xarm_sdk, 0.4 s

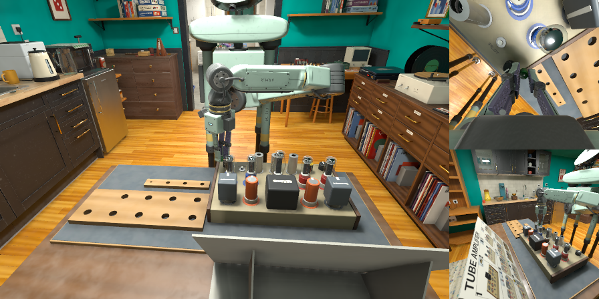R 539 -59 130, 1 -1 -100, 79 -62 1, 15. Base. Camera 1203 -14 514, -88 -4 -48, -4 100 -2
arm.set_servo_cartesian([539.3, -59.0, 129.9, 179.4, 0.2, 51.8])
arm.set_gripper_position(109)
base.move(0.0, 0.0, 0.0)

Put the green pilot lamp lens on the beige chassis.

arm.set_servo_cartesian([533.3, 9.1, 110.9, 180.1, 0.1, 57.0])
arm.set_gripper_position(2)
base.move(-0.2, 0.1, 0.0)
